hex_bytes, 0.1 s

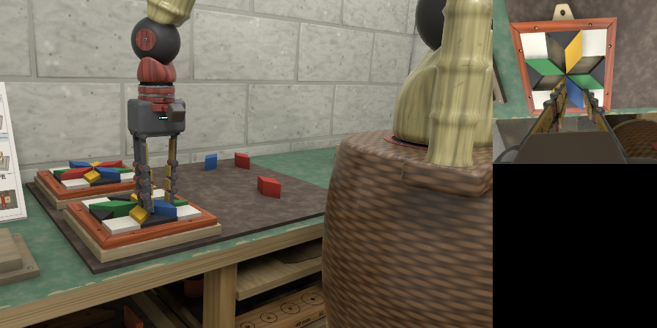R -154 246 736, 0 100 0, 80 0 60, 34. Base. Camera 1186, 1 23 97, 100 -5 0

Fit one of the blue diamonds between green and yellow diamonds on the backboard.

800800800800800800A13800800800
